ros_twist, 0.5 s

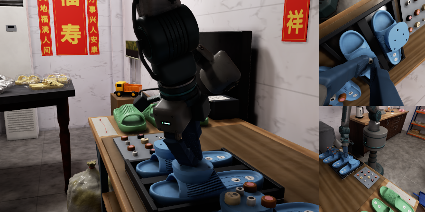R 486 292 97, 17 37 -91, 37 84 41, 10. Camera 489 -287 322, -11 97 -22, 99 11 0

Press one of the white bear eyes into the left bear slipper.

twist: {linear: {x: 0.003, y: 0.001, z: 0.028}, angular: {x: -0.01, y: 0.00, z: 0.00}}
gripper: {position: 0.008}
